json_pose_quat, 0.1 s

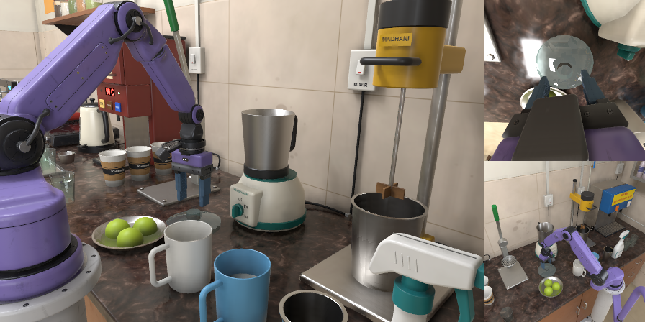R 474 -120 898, 0 0 -100, -50 -87 0, 64. Camera -382 -278 1236, 96 4 -27, 4 -100 1
{"arm": {"position": [0.474, -0.120, 0.898], "rotation": [0.001, -0.966, 0.259, -0.002], "gripper": 0.064}}

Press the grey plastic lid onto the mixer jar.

{"arm": {"position": [0.474, -0.120, 0.882], "gripper": 0.061}}
